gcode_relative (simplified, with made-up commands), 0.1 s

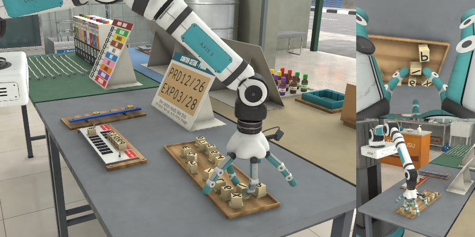R 661 -292 39, 0 0 -100, -72 -69 0, 158, tips 0 -119 127, 112 -36 129, 15 21 147, -69 95 130, -25 -8 147. Base. Camera 197 -1053 530, 33 88 -34, 94 -34 0

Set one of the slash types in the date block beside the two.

G91 G1 X0.0 Y0.0 Z0.0 A0.0 B0.0 C0.0 S155.8
M100 (middle) -1.3 -0.5 0.0
